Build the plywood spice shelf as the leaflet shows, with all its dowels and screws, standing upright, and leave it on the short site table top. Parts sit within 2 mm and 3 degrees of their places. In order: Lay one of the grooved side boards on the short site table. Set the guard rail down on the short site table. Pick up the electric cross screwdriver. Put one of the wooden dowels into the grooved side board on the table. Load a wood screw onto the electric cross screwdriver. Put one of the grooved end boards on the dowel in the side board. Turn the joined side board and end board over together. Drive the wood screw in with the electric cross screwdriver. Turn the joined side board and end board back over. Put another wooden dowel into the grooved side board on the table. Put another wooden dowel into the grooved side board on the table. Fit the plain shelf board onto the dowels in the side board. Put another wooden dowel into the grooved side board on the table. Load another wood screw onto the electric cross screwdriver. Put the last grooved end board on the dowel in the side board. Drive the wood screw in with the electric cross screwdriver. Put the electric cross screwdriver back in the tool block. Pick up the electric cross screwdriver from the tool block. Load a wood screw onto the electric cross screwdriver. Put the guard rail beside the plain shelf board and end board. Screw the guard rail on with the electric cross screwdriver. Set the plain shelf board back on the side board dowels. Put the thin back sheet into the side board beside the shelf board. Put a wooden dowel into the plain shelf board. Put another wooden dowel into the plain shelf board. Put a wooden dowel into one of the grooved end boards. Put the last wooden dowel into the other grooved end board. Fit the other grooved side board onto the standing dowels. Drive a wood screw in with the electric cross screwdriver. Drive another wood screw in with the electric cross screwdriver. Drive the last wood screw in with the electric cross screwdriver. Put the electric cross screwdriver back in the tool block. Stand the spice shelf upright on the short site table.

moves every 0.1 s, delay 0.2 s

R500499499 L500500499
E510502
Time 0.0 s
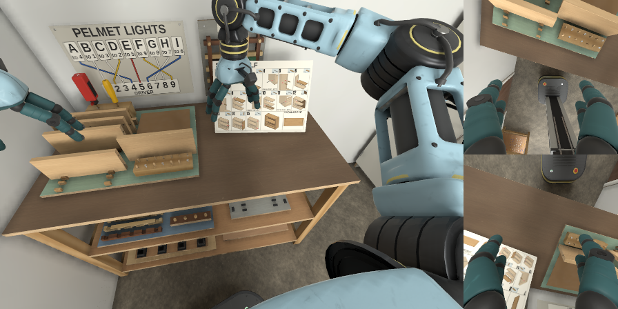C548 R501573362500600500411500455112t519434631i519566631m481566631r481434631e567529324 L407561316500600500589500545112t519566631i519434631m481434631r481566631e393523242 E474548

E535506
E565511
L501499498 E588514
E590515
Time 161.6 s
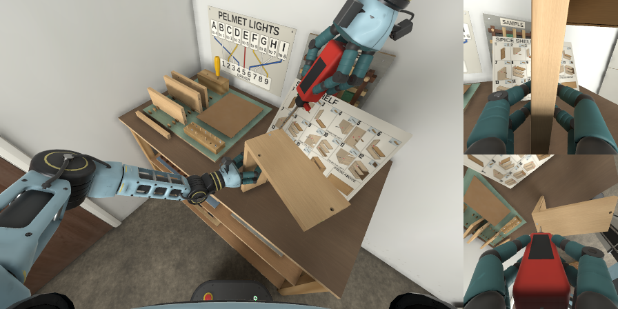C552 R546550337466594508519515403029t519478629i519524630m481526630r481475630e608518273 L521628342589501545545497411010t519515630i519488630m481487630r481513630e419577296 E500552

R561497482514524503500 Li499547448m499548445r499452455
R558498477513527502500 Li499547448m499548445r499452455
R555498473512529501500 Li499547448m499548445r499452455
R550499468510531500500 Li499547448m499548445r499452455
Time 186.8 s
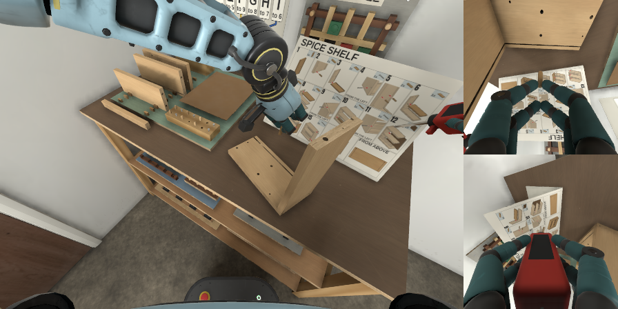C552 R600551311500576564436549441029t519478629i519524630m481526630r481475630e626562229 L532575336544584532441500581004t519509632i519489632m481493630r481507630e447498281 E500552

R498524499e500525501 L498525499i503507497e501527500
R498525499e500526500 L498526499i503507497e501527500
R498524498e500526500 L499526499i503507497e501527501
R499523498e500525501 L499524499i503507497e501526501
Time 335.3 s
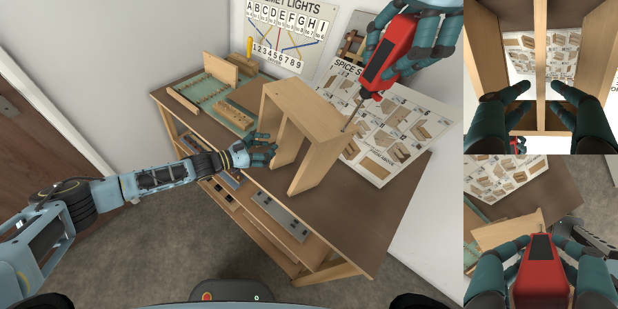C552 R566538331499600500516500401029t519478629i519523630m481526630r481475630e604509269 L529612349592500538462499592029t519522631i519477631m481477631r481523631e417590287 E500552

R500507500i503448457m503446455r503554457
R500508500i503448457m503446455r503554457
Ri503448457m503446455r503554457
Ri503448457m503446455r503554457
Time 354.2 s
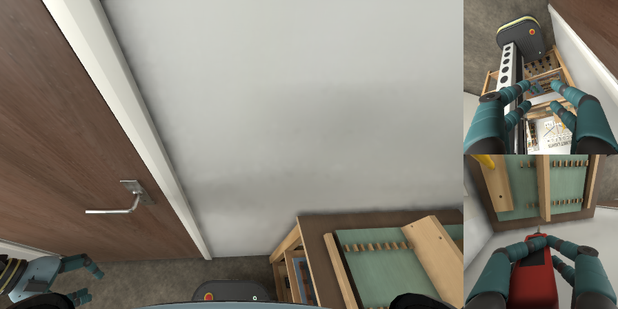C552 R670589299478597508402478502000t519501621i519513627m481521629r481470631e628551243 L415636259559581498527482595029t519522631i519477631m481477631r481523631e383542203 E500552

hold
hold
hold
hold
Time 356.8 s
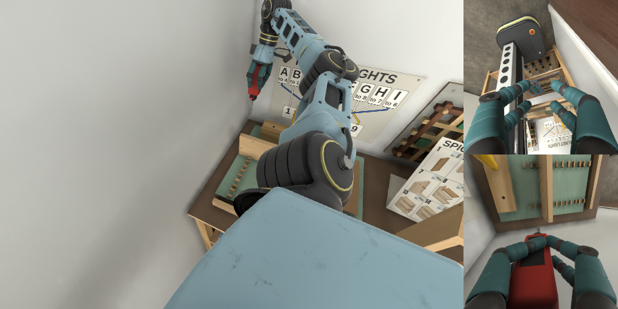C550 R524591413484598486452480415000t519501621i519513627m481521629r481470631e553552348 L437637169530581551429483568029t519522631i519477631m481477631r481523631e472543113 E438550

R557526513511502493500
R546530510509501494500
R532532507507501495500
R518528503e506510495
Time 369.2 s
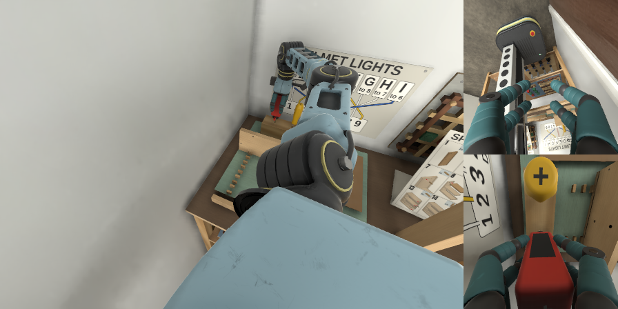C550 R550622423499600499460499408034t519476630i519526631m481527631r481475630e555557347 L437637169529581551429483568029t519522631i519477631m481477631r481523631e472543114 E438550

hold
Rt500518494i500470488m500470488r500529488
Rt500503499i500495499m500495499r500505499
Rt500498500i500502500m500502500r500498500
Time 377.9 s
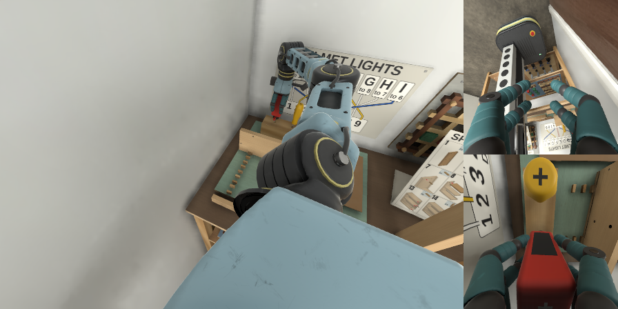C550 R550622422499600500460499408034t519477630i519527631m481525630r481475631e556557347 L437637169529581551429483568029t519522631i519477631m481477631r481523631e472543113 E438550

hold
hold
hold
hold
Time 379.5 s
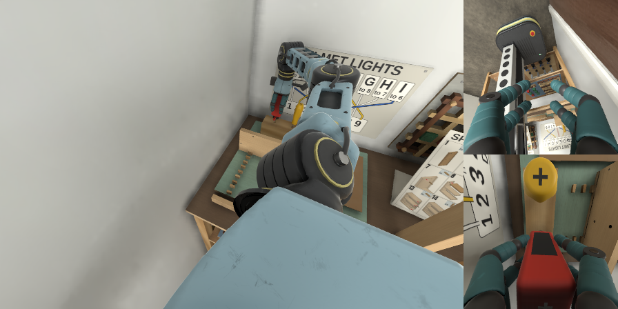C550 R550622422499600500460499408034t519477630i519527631m481525630r481475631e556557347 L437637169529581551429483568029t519522631i519477631m481477631r481523631e472543113 E438550

hold
hold
hold
hold
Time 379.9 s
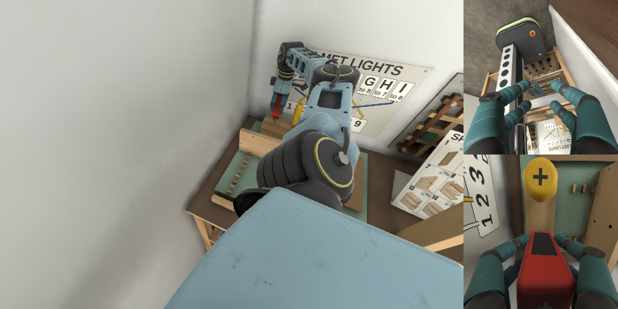C550 R550622422499600500460499408034t519477630i519527631m481525630r481475631e556557347 L437637169529581551429483568029t519522631i519477631m481477631r481523631e472543113 E438550

hold
hold
hold
hold
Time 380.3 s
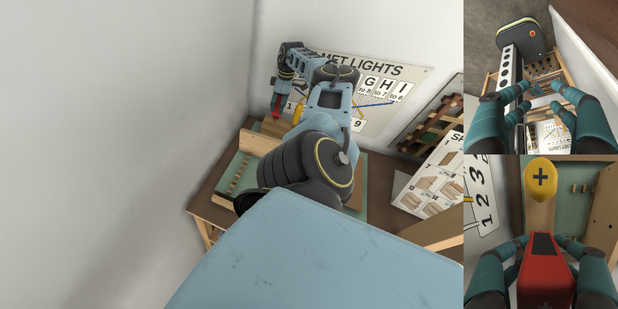C550 R550622422499600500460499408034t519477630i519527631m481525630r481475631e556557347 L437637169529581551429483568029t519522631i519477631m481477631r481523631e472543113 E438550

hold
hold
Rt499537479i501444454m501447457r501554456
hold
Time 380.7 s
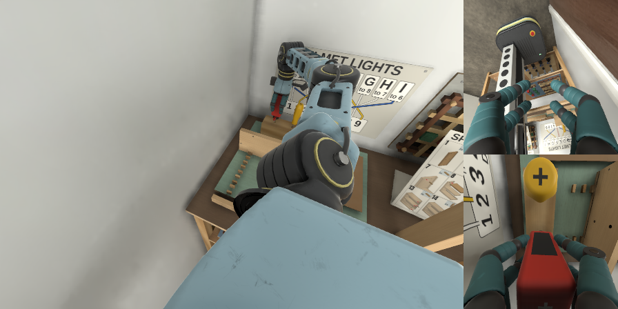C550 R550622422499600500460499408034t519477630i519527631m481525630r481475631e556557347 L437637169529581551429483568029t519522631i519477631m481477631r481523631e472543113 E438550

hold
hold
hold
hold
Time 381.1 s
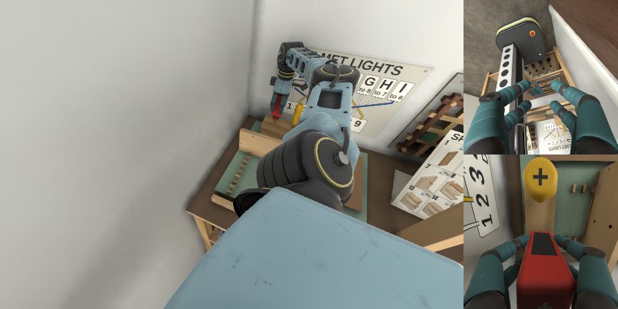C550 R550622422499600500460499408034t519477630i519527631m481524630r481475631e555557347 L437637169529581551429483568029t519522631i519477631m481477631r481523631e472543113 E438550

hold
hold
hold
hold
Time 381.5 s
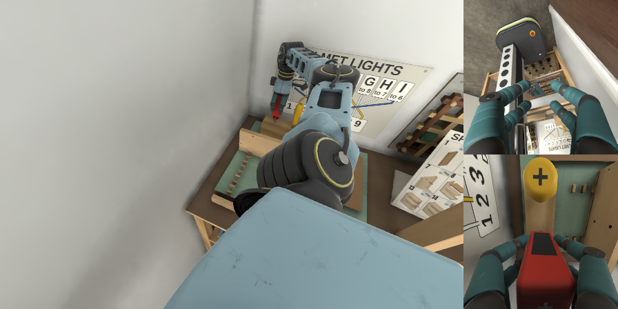C550 R550622422499600500460499408034t519477630i519527631m481524630r481475631e555557347 L437637169529581551429483568029t519522631i519477631m481477631r481523631e472543113 E438550

hold
hold
hold
hold
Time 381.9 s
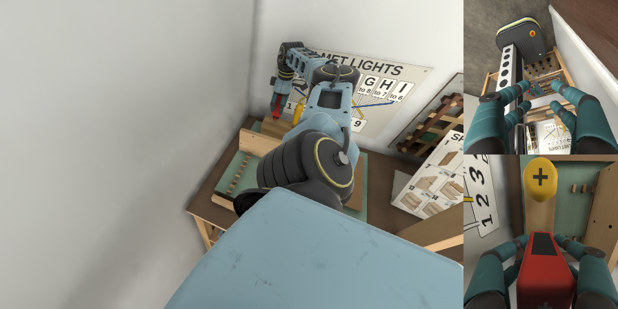C550 R550622422499600500460499408034t519477630i519527631m481524630r481475631e555557347 L437637169529581551429483568029t519522631i519477631m481477631r481523631e472543113 E438550

hold
hold
hold
hold
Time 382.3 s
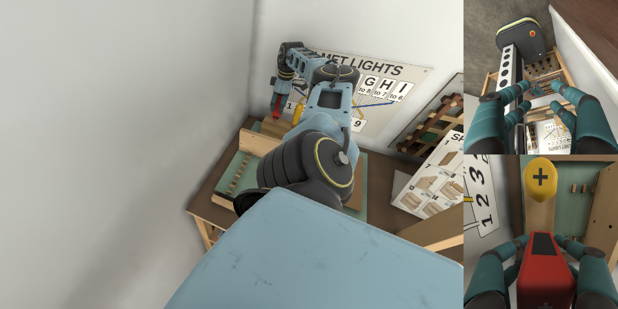C550 R550622422499600500460499408034t519477630i519527631m481524630r481475631e555557347 L437637169529581551429483568029t519522631i519477631m481477631r481523631e472543113 E438550

hold
hold
R500493499
R500486499
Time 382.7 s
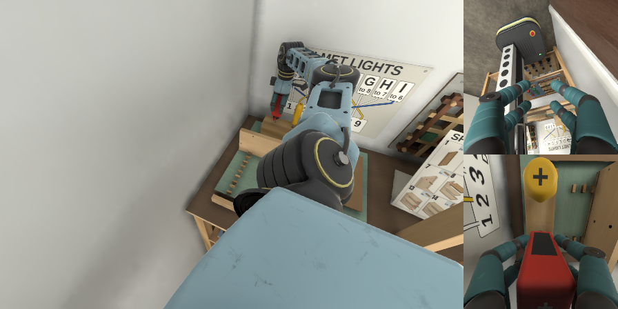C550 R550622422499600500460499408034t519477630i519527631m481524630r481475631e555557347 L437637169529581551429483568029t519522631i519477631m481477631r481523631e472543113 E438550

R500475498
R500468498
R500465498
R500463498500500499500
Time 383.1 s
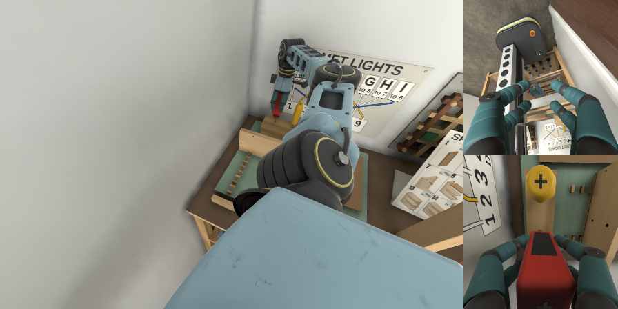C550 R550618422499600499460499408034t519477630i519527631m481525630r481475631e556556346 L437637168529581551429483568029t519522631i519477631m481477631r481523631e472543113 E438550

R499461496t499536480i501444454m501447456r501554456
R496459492
R490459485501500499500
R483461476503500498500
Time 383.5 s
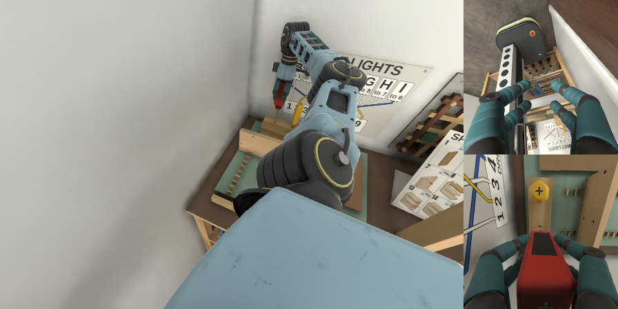C550 R550608422499600500460499408034t519477630i519527631m481525630r481475631e557555346 L437637169529581551429483568029t519522631i519477631m481477631r481523631e472543113 E438550

R474468467505500497500
R468476462507500496500
R469485464507500497500e522509481
R474490471505500498500e517501485
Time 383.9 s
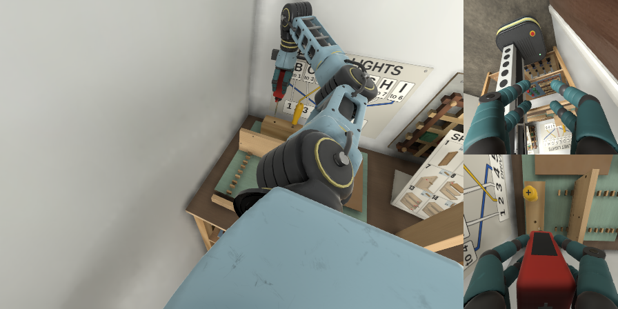C550 R545593415502600503460503408034t519477630i519527631m481524630r481475631e563558342 L437637169529581551429483568029t519522631i519477631m481477631r481523631e472543113 E438550

R484494481503500499500
hold
Ri501444453m501447456r501554455
Ri501444453m501447456r501554455
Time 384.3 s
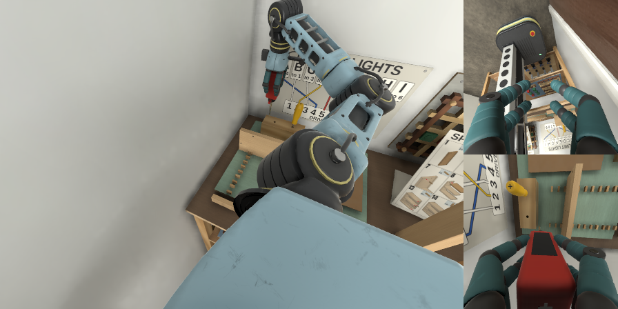C550 R537589406505599511460512409034t519477630i519527631m481525630r481475631e569559337 L437637169529581551429483568029t519522631i519477631m481477631r481523631e472543114 E438550

Ri501444453m501447456r501554455
R499499499499499500500i501444453m501447456r501554455
Ri501444454m501447456r501554456 B494501496
Ri501444454m501447456r501554456 B483503488
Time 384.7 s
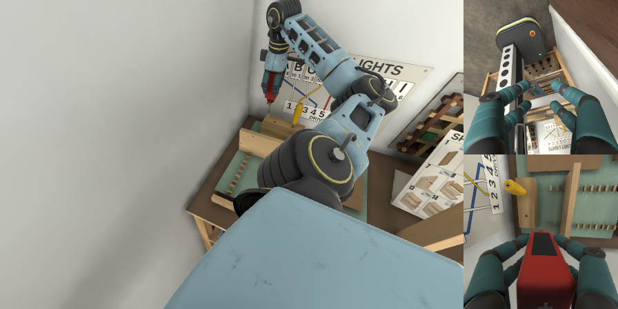C550 R536589405505599511460512409034t519477630i519527631m481524630r481475631e570559337 L437636169529581551429483568029t519522631i519477631m481477631r481523631e472543114 E438550

R502497497i501444454m501447456r501554456 B471506480
Ri501444454m501447456r501554456 B460509473
Rt499536481i501444454m501447456r501554456 B451511466
Ri501444454m501447456r501554456 B444513461
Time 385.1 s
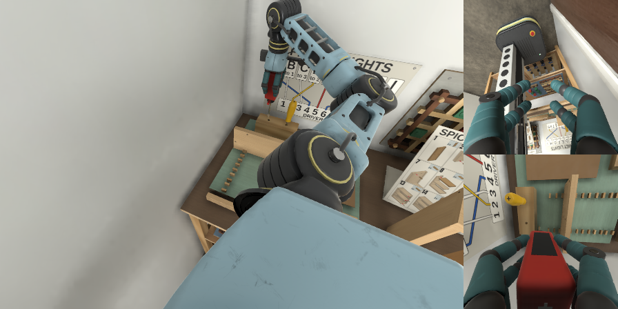C550 R537589405506599510461511409034t519477630i519527631m481524630r481475631e572559335 L438636168530581551429483569029t519522631i519477631m481477631r481523631e474542112 E438550

Ri501444454m501447456r501554456 B439514458
Ri501444454m501447456r501554456 B437514457
Ri501444454m501447456r501554456 B438514457
Ri501444454m501447456r501554456 B441514459
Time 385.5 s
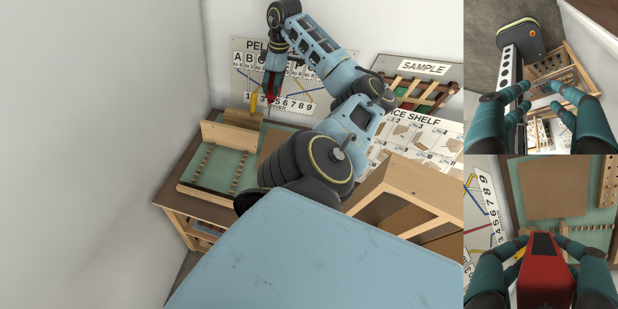C550 R536589405505599510461511409034t519477630i519527631m481524630r481475631e569559336 L437636168529581551429483568029t519522631i519477631m481477631r481523631e472543113 E438550

Ri501444454m501447456r501554456 B446512463
Ri501444454m501447456r501554456 B454510468
Ri501444454m501447456r501554456 B464508475
Ri501444454m501447456r501554456 B475505482
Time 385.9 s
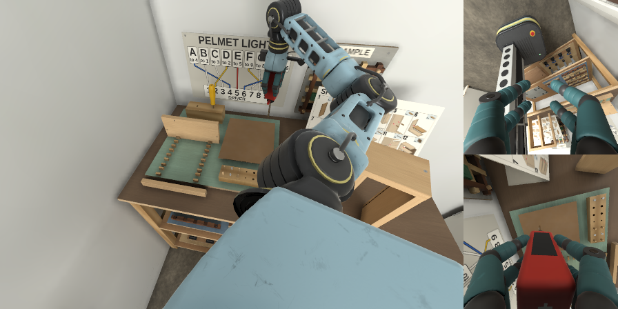C550 R536589405505599510461511409034t519477630i519527631m481524630r481475631e568559337 L436636169529581551429482568029t519522631i519477631m481477631r481523631e471543114 E438550

Ri501444454m501447456r501554456 B487503491
Ri501444454m501447456r501554456
Ri501444454m501447456r501554456
Ri501444453m501447456r501554456
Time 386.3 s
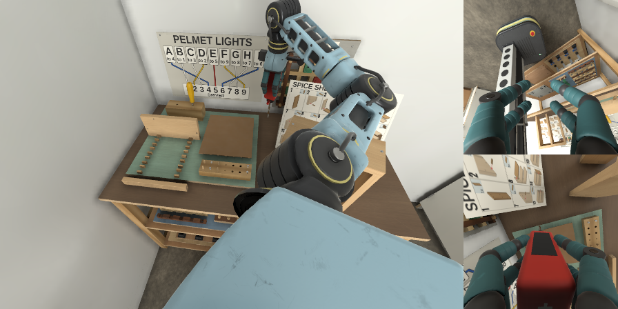C550 R535589405505599511461512409034t519477630i519527631m481524630r481475631e568559338 L436636169529581551429482568029t519522631i519477631m481477631r481523631e470543115 E438550

Ri501444453m501447456r501554456
Ri501444453m501447456r501554456
Ri501444453m501447455r501554455
Ri501444453m501447455r501554455
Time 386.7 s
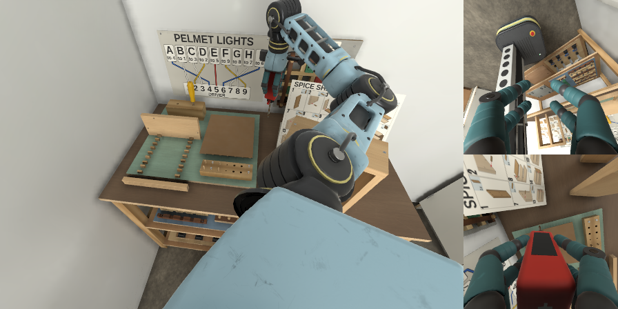C550 R536589405505599510461512409034t519477630i519527631m481524630r481475631e570559336 L437636169530581551429483568029t519522631i519477631m481477631r481523631e473543113 E438550

Ri501444453m501447455r501554455
Ri501444453m501447455r501554455
Ri501444453m501447455r501554455
Ri501444453m501447455r501554455
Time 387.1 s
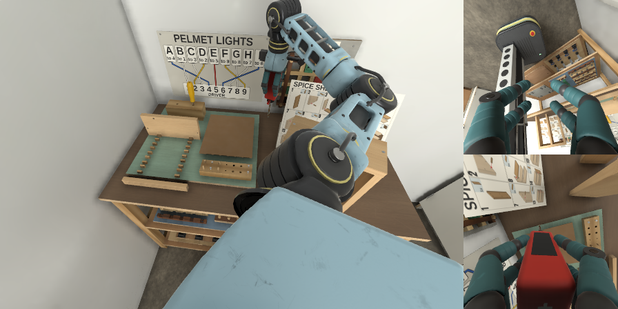C550 R536589405505599510461512409034t519477630i519527631m481524630r481475631e569559337 L437636169529581551429483568029t519522631i519477631m481477631r481523631e472543114 E438550

Ri501444453m501447455r501554455
R498499497i501444453m501447455r501554455
R490501492499499500500i501444453m501447455r502554455
R479503486499497500500i501444453m501447455r502554455e502494499
R464506477498495501500i501445453m502447455r502554455e500494501
R454509470497493501500i501445453m502447455r502554455e498497502
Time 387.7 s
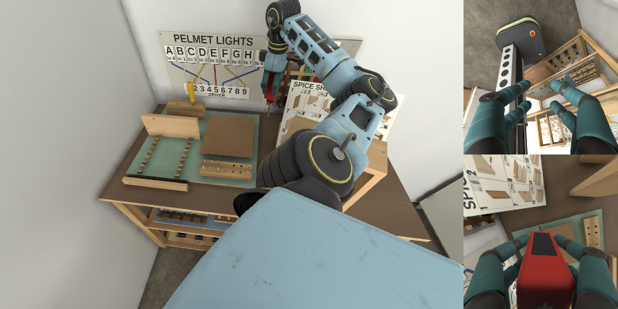C550 R535589404505599510461511409034t519477630i519527631m481524630r481475631e569559337 L437636169529581551429483568029t519522631i519477631m481477631r481523631e472543114 E438550

R447511466496492502500i501445453m502447455r502554455
R445512465495492502500i501445454m502447456r502554456
R445512464495492502500i501445454m502447456r502554456
R445512464495492502500i501445454m502447456r502554456
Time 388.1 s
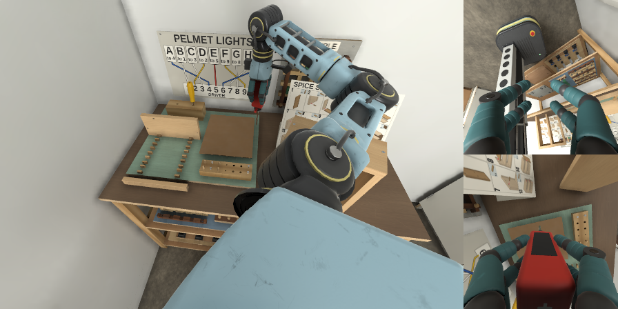C550 R521593396504600508468509406034t519477630i519527631m481524630r481475631e569558337 L437637169529581551429483568029t519522631i519477631m481477631r481523631e472543114 E438550

R445512464495492502500i501445453m502447455r502554455
R445512464495492502500i501445453m502447455r502554455
R445512464496492501500i502445453m502447455r502554455
R448513465496492502500t499536482i502445454m502448456r502554456
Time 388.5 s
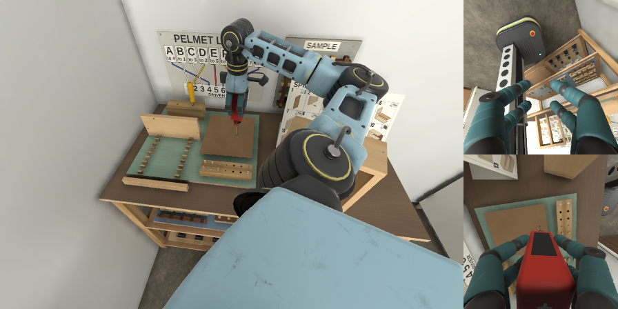C550 R504597385502600504476504403034t519477630i519527631m481524630r481475631e564556341 L437637169529581551429483568029t519522631i519477631m481477631r481523631e472543114 E438550

R456517471497493502500i502445454m502448456r502555456
R468522478497495502500i502445453m502448455r502555455
R482521487t499536481i502445453m502448455r502555455
R493517494i502445453m502448456r502555455
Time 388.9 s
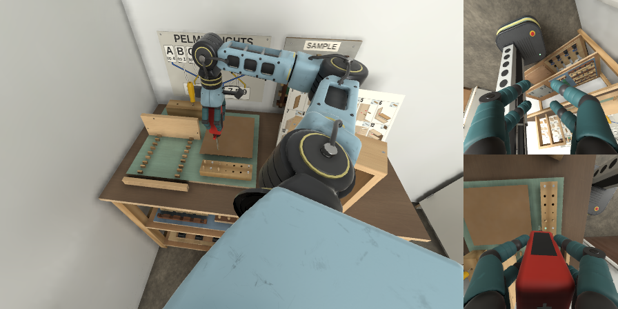C550 R484603372501600499486499401034t519477630i519527631m481524630r481475631e556553347 L437637169530581551429483568029t519522631i519477631m481477631r481523631e472543114 E438550

R499509498i502445453m502448456r502555455
Ri502445453m502448456r502555455
Ri502445453m502448456r502555455
Ri502445453m502448456r502555455
